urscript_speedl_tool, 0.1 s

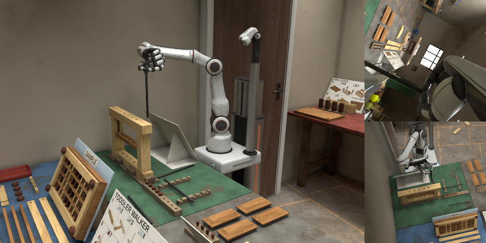R -186 244 1734, -37 19 -91, 92 0 -38, 0, tips 25 52 155, 27 77 157, 9 64 89, -15 61 79, -31 59 72. Base. Camera 1595, 0 29 96, 100 0 0

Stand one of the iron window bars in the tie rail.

speedl(in_tool([-0.073, -0.165, 0.059, 0.17, -0.03, 0.04]), a=5)
rq_move(254)
set_thumb([0.000, 0.000, 0.000])
set_index([0.000, 0.000, 0.000])
set_middle([0.000, 0.000, 0.000])
set_ring([0.000, 0.000, 0.000])
set_little([0.000, 0.000, 0.000])
set_base([0.000, 0.000, 0.00])
